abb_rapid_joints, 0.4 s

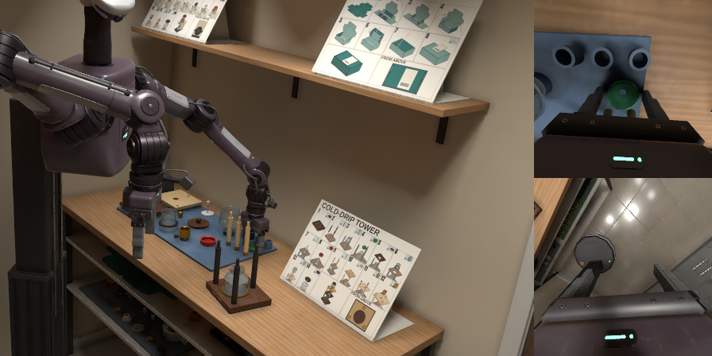R joints 31 129 -30 140 -68 26 125, 270 -396 416, 0 0 -100, 0 -100 0, 110. L joints 61 41 -108 44 -47 9 141, 498 433 25, 0 0 -100, 66 -75 1, 70. Torso joints 917. Base. Camera 502 -1574 997, 1 94 -33, 99 2 10
T_ROB_R: MoveAbsJ [30.6,129.0,-30.0,139.5,-67.5,25.6,124.5], vmax, fine, tool0;
T_ROB_R: g_MoveTo 110.0;
T_ROB_L: MoveAbsJ [60.6,41.2,-107.8,43.7,-47.3,9.4,141.0], vmax, fine, tool0;
T_ROB_L: g_MoveTo 70.4;
Set_torso [917.4];
Set_base [0.0,0.0,0.0];

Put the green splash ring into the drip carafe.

T_ROB_L: MoveAbsJ [60.6,41.2,-107.8,43.5,-47.4,9.4,140.9], vmax, fine, tool0;
T_ROB_L: g_MoveTo 30.4;
